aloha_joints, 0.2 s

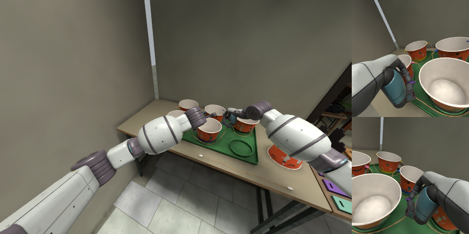R joints 71 51 -39 93 54 -57 32, 855 -335 915, 11 23 -97, 99 -1 12, 0, tips 25 44 133, 28 68 135, 9 56 79. L joints 84 15 -64 97 14 -92 87, 809 -103 919, 20 -19 -96, -92 -36 -12, 0, tips 25 -44 133, 28 -68 135, 9 -56 78. Torso joints 442. Base. Head 0 35. Camera 222 0 1415, 82 0 -57, 0 -100 0
[1.457, 0.264, -1.119, 1.695, 0.251, -1.601, 1.524, 0.00, 0.025, -0.044, 0.133, 0.028, -0.068, 0.135, 0.009, -0.056, 0.078, 1.235, 0.896, -0.681, 1.622, 0.936, -1.003, 0.566, 0.00, 0.025, 0.044, 0.133, 0.028, 0.068, 0.135, 0.009, 0.056, 0.079, 0.442, 0.000, 0.000, 0.000, 0.002, 0.610]

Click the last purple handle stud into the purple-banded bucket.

[1.457, 0.258, -1.121, 1.686, 0.248, -1.597, 1.525, 0.00, 0.027, -0.053, 0.128, 0.029, -0.060, 0.131, 0.009, -0.056, 0.078, 1.232, 0.892, -0.680, 1.623, 0.937, -1.000, 0.571, 0.00, 0.027, 0.052, 0.130, 0.029, 0.059, 0.130, 0.009, 0.055, 0.080, 0.442, 0.000, 0.000, 0.000, 0.001, 0.610]
